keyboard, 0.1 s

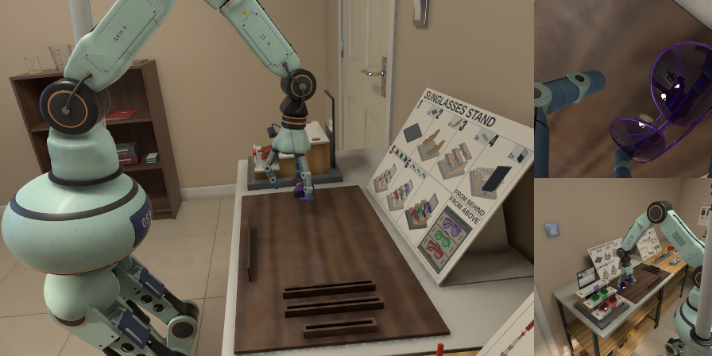R 17 406 891, -17 98 -6, 98 17 7, 116, tips 0 -26 146, 74 41 146, -76 43 145. Base. Camera 473, -3 40 92, 100 9 0

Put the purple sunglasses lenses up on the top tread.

> a4 r22 w13 x15
